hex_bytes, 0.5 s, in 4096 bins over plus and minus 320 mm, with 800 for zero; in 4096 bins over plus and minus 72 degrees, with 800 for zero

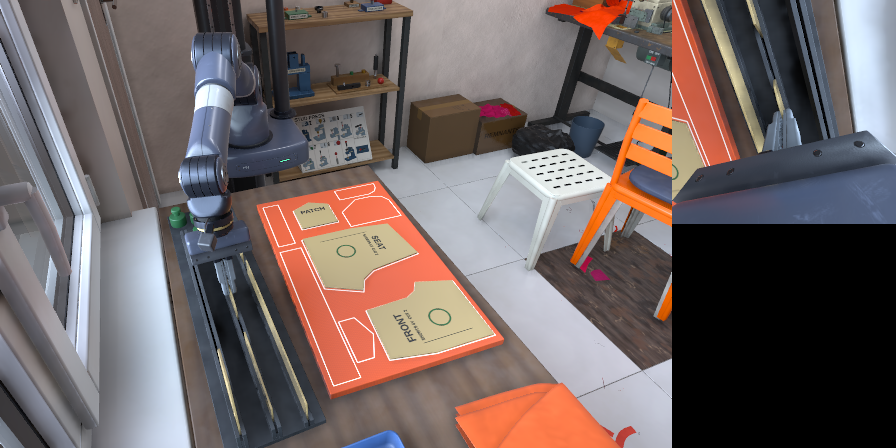R -208 650 652, 10 97 -23, -92 0 -39, 2. Base. Camera 1450, 0 61 79, 100 0 0

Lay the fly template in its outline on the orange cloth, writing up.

8287F8757800800800FFF800800800
